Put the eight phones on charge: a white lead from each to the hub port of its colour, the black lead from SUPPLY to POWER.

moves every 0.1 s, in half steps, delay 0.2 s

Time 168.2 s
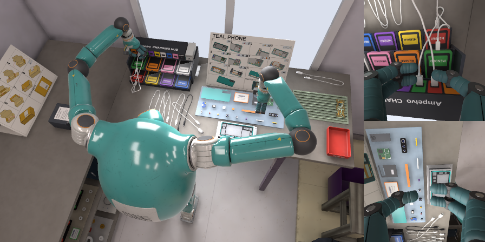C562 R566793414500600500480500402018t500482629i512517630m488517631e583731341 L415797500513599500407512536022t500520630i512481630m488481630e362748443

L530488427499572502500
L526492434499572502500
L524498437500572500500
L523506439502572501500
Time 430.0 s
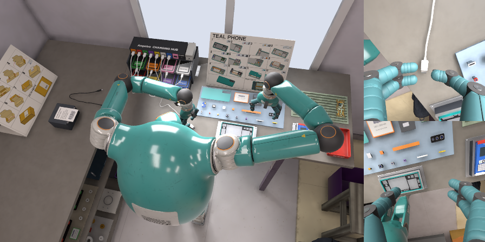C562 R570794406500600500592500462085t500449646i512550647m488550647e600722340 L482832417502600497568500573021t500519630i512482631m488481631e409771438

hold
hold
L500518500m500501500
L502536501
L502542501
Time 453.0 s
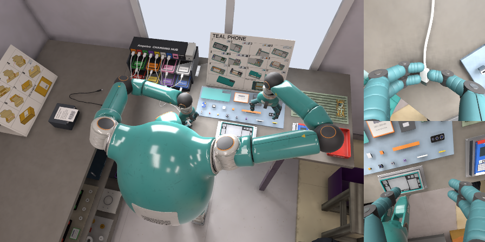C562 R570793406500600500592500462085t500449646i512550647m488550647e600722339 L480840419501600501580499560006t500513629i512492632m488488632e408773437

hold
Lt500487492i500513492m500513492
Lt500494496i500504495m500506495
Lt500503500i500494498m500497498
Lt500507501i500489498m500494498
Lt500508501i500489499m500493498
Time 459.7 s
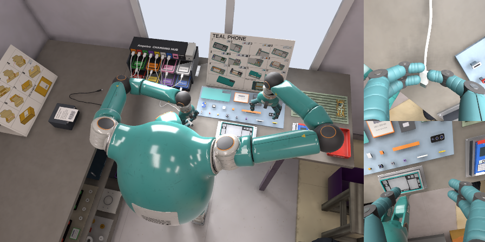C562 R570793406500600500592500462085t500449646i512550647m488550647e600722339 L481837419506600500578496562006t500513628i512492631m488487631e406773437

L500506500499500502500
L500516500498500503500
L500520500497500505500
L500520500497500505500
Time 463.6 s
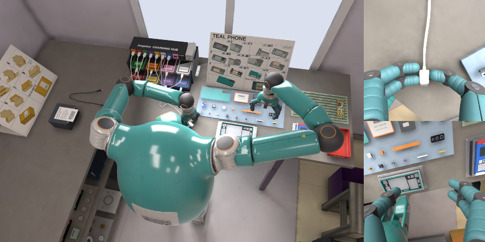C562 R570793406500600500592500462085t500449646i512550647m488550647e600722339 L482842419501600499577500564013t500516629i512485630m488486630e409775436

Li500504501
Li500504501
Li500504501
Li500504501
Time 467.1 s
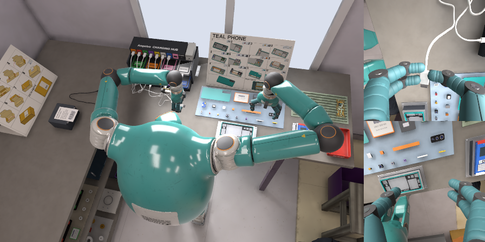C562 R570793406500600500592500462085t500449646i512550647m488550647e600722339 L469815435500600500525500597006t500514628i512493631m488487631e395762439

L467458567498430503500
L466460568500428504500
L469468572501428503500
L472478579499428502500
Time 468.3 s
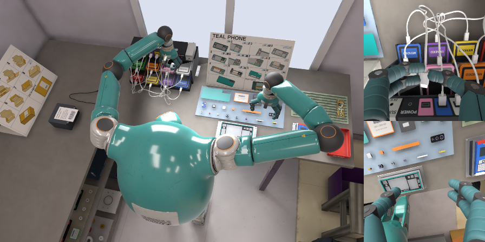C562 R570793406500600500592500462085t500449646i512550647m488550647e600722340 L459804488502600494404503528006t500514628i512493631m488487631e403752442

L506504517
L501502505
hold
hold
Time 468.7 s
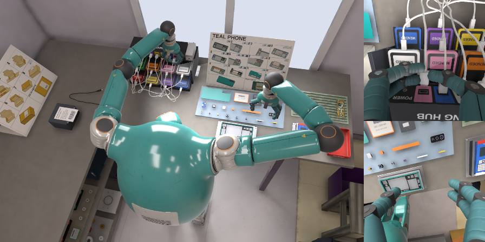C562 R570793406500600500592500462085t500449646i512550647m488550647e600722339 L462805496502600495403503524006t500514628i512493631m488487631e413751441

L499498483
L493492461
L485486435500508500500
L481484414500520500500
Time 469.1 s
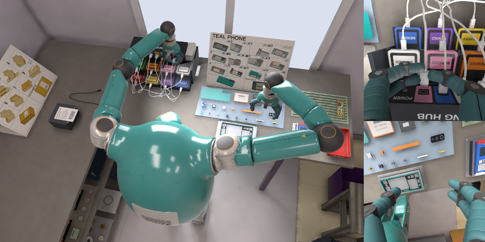C562 R570794406500600500592500462085t500449646i512550647m488550647e600722339 L462805495501600495403502524006t500514628i512493631m488487631e411751442

L482484401498538499500
L485486393497556501500
L498496394497568501500
L511510399497574501500
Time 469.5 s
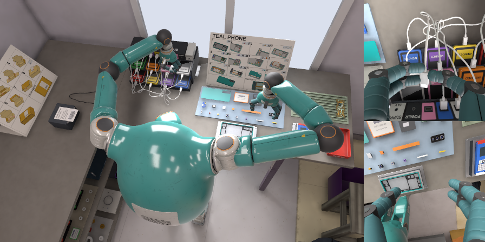C562 R570793406500600500592500462085t500449646i512550647m488550647e600722339 L458802477501600496408502539006t500514628i512493631m488487631e395753441

L524522409499576502500
L532530419499574502500
L538534425497574501500
L536534428498574499500
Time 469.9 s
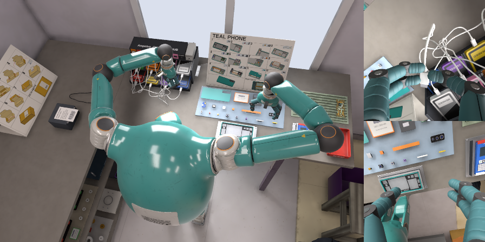C562 R570793406500600500592500462085t500449646i512550647m488550647e600722339 L459804456497600497441501581006t500514628i512493631m488487631e389754440

L537538431500574500500
L538544432500574500500
L538550436500574500500
L536558440501572498500
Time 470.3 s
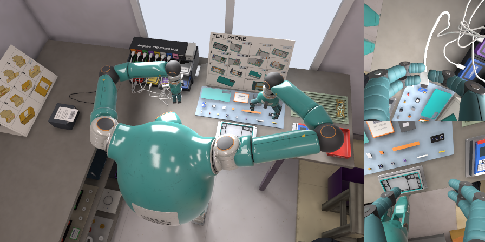C562 R570793406500600500592500462085t500449646i512550647m488550647e600722340 L467812440495600499494501600006t500514628i512493631m488487631e396759440

L536568440501570498500
L536574444500568500500
L529572455500556500500
L521566468501542498500
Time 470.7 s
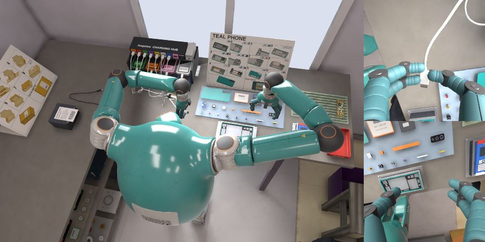C562 R570793406500600500592500462085t500449646i512550647m488550647e600722340 L475825426495600503547500588006t500514628i512493631m488487631e405766439

L512552484499528497500
L503536495498516499500
L500518500500506500500
L500506500
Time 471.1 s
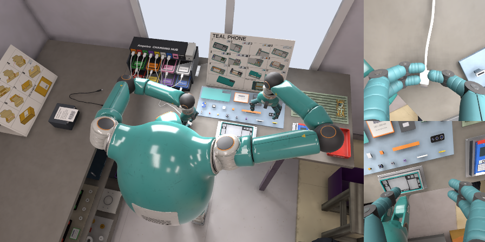C562 R570794406500600500592500462085t500449646i512550647m488550647e600722340 L480839419496600504574500567006t500514628i512493631m488487631e411772437

hold
hold
L498498499t500489494i500509494
Lt500496497i500501497m500504497
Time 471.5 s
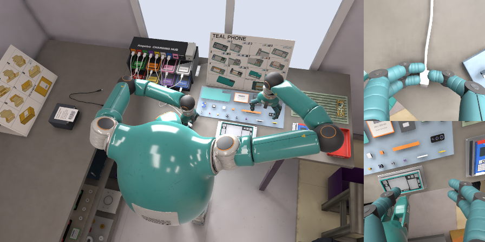C562 R570793406500600500592500462085t500449646i512550647m488550647e600722339 L480842419497600504576500565006t500514628i512493631m488487631e412773436

Lt500503500i500492499m500497499
Lt500506502i500489500m500495500
L499500502495500497500t500506502i500489501m500495500
L499500502490498494500t500505501i500493501m500496500
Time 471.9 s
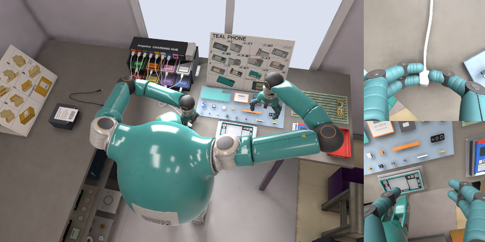C562 R570794406500600500592500462085t500449646i512550647m488550647e600722339 L480841419497600504576500565011t500515628i512489630m488485630e411773436

L501502503488496493500t500502500i500498500m500498500
L502502501489498496500
L499500502494498499500t500499500m500501500
L500500500
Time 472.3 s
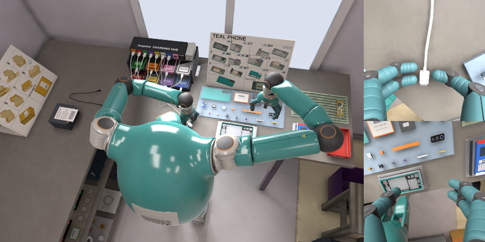C562 R570793406500600500592500462085t500449646i512550647m488550647e600722339 L480842419501600497575502566022t500520630i512481631m488481631e408774436

hold
hold
L500502500498502499500
L500504500498504499500
L500502500
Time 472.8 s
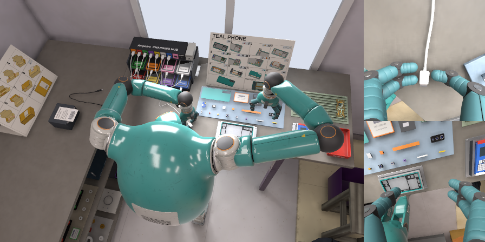C562 R570793406500600500592500462085t500449646i512550647m488550647e600722339 L480842419501600495574503567020t500519630i512481630m488482630e407775436

hold
hold
L501504498t500496500i500505500m500505500
hold
Lm500505500
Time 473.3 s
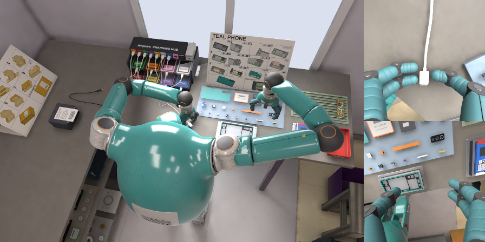C562 R570794406500600500592500462085t500449646i512550647m488550647e600722340 L480842419501600495576503565020t500519629i512482630m488482630e407775436

Lt500497501i500504501m500505500
Lt500502501i500504501m500499500
Li500504501m500499500
Li500505500
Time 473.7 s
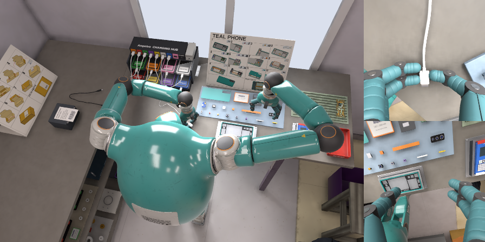C562 R570794406500600500592500462085t500449646i512550647m488550647e600722340 L481842419501600495576502565011t500515629i512487630m488487631e407775436

Li500505500
hold
Lt500498500i500501500m500502499
L499492502t500493497i500504498m500506497
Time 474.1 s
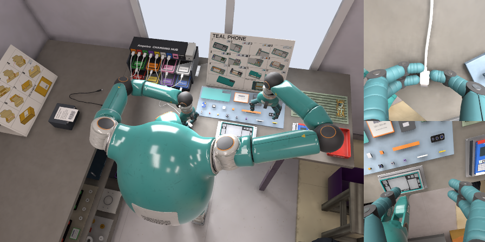C562 R570794406500600500592500462085t500449646i512550647m488550647e600722340 L480842419501600495576503565011t500517629i512492630m488485631e407775436

L499482502t500488494i500507496m500510495
L501476503t500487493i500509494m500511494
L500478500
L500486500
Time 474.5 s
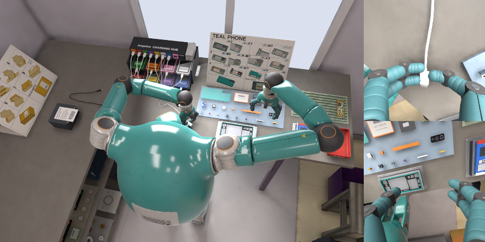C562 R570793406500600500592500462085t500449646i512550647m488550647e600722339 L480840419501600495576503565007t500514628i512493630m488487630e407774436

Lt500489494i500510495m500511495
hold
L500500500
hold
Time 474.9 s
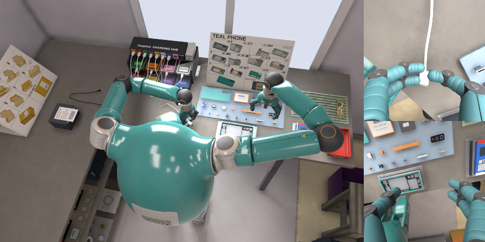C562 R570793406500600500592500462085t500449646i512550647m488550647e600722339 L480837419501600494576503565007t500513628i512493630m488487630e407772437

L501510498503500499500
L501518498507500500500
L500520500506500501500
L500518500504500500500
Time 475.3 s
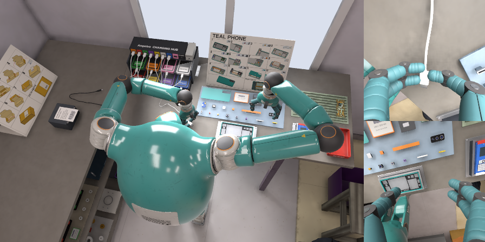C562 R570793406500600500592500462085t500449646i512550647m488550647e600722339 L480839419501600496576501565006t500513628i512493631m488487631e407773437

L500512500
hold
hold
hold
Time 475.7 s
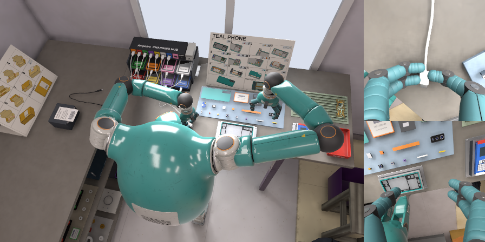C562 R570793406500600500592500462085t500449646i512550647m488550647e600722339 L481842419501600499576500565006t500513628i512493631m488487631e408774436

L500502500502500501500t500490495i500508495m500510495
Lt500496498i500501498m500504497
Lt500503500i500492499m500497499
Lt500506502i500489500m500495500
L498502499505500496500t500507502i500489500m500495500
L498502499510500494500t500505501i500494501
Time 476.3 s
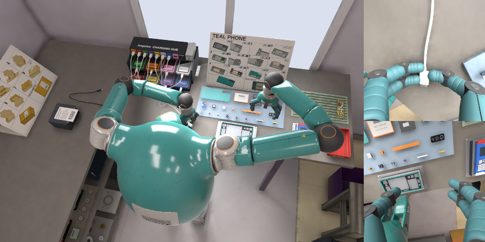C562 R570793406500600500592500462085t500449646i512550647m488550647e600722339 L481842419501600500576500565009t500514628i512491630m488486631e408774436

L500502500508500495500t500502500
hold
Lt500499500
hold
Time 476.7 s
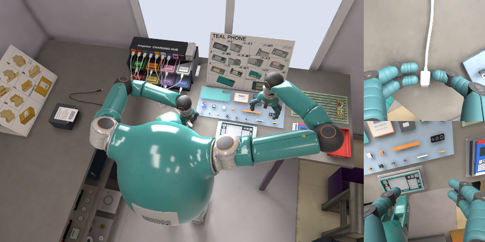C562 R570793406500600500592500462085t500449646i512550647m488550647e600722339 L480842419504600505576494565021t500520630i512482630m488482630e407775436

hold
L503500499
L504498500i500499501
Lm500499501
L502500501
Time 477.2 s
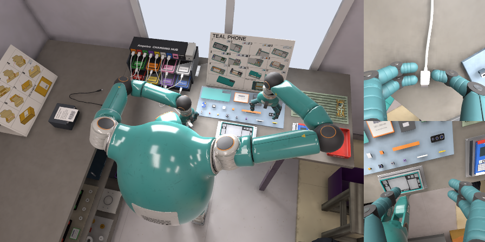C562 R570794406500600500592500462085t500449646i512550647m488550647e600722340 L481842419504600504576494565021t500519630i512482630m488482630e407775436

L502502501
Lm500501500
Li500501500
L500504500
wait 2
Lt500496500i500504500m500504500
Lt500495500i500505500m500505500
Li500505500
Lt500496500i500505501m500505501
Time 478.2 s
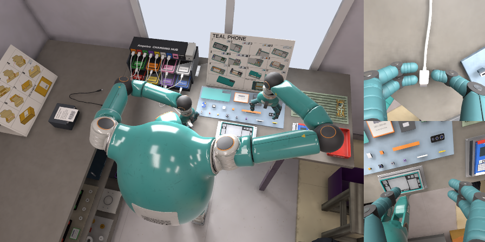C562 R570793406500600500592500462085t500449646i512550647m488550647e600722339 L481842419504600504576494565019t500519630i512482630m488482630e408775436

Lt500502500i500504501m500499501
Li500505500m500499500
Li500505500
L499504502i500505500
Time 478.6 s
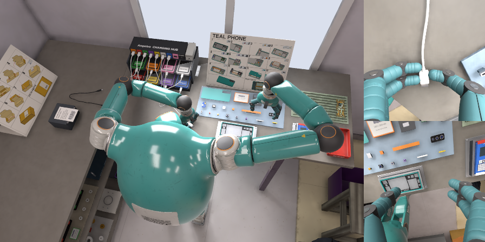C562 R570793406500600500592500462085t500449646i512550647m488550647e600722339 L481842419504600504576494565011t500515630i512488631m488486631e408775436

Li500505500
L499502502t500496498i500501499m500502500
L500492500t500490495i500504497m500506498
L500480500t500486493i500507495m500509496
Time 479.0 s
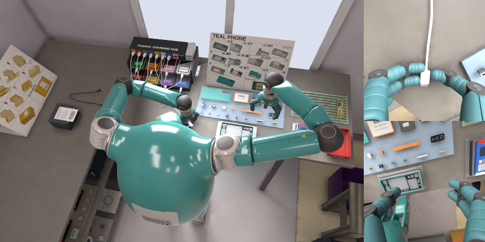C562 R570793406500600500592500462085t500449646i512550647m488550647e600722339 L481842419504600504576494565011t500518630i512493630m488486630e408775436

L500474500t500487493i500509494m500510495
L500478500t500487493
L500486500i500510495m500510495
hold
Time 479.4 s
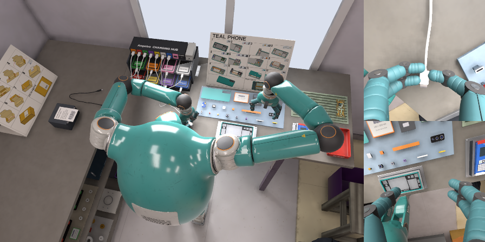C562 R570793406500600500592500462085t500449646i512550647m488550647e600722339 L481839419504600504576494565007t500514629i512493630m488487630e408773437

hold
hold
L492488509500492500500
L484470519500484500500
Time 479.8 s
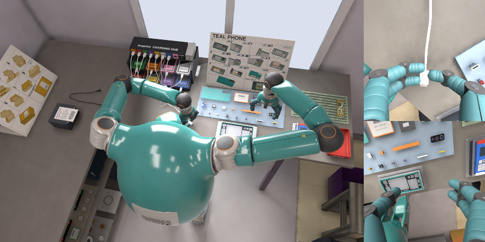C562 R570793406500600500592500462085t500449646i512550647m488550647e600722339 L481837419504600505576494565007t500514629i512493630m488487630e408772437

L473450530500470500500
L464436541499456502500
L458428552499442502500
L457428556499432502500e456456507
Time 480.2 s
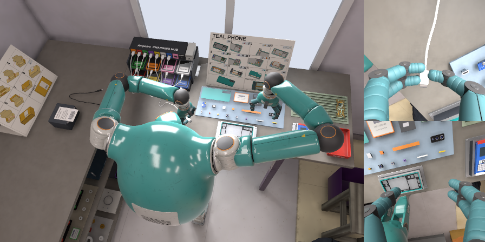C562 R570793406500600500592500462085t500449646i512550647m488550647e600722339 L478830423504600505567494574007t500514629i512493630m488487630e403769438

L459436561498428503500
L464446565498430503500
L465454566497430501500
L465456566497428501500
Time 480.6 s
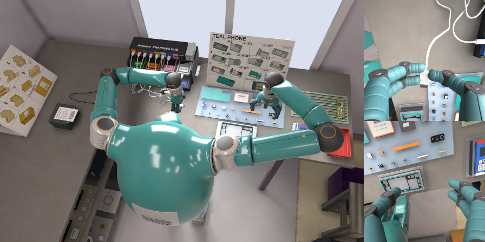C562 R570793406500600500592500462085t500449646i512550647m488550647e600722339 L468815435500600505523495597007t500514629i512493630m488487630e394760440

L464458567499428502500
L466462568499430502500
L470468573499428502500
L473480580499428502500
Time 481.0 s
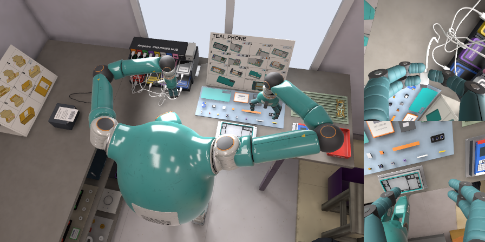C562 R570794406500600500592500462085t500449646i512550647m488550647e600722339 L461805449498600502470497595007t500514629i512493630m488487630e388755439

L489496589499428502500
L505512596500430500500
L517520601500436500500
L520522598502444501500
